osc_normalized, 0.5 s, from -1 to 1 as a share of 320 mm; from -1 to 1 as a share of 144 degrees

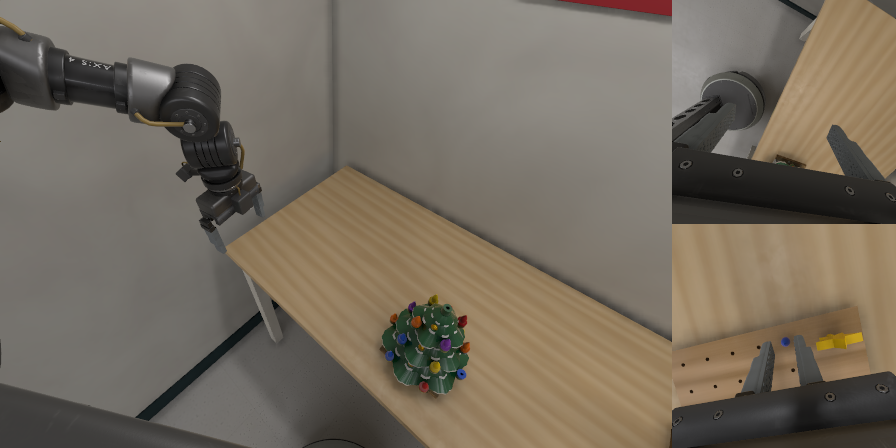R 282 -695 69, 19 28 -94, 84 -54 0, 25. L 501 300 338, 0 0 -100, 94 -34 0, 110. Base. Camera 128 16 814, 66 13 -74, 19 -98 0

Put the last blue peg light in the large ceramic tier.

[0.000, -0.002, -0.092, 0.001, 0.000, 0.000, 0.80, 0.000, -0.001, 0.000, 0.000, 0.000, 0.000, -1.00, 0.000, 0.000, 0.000]
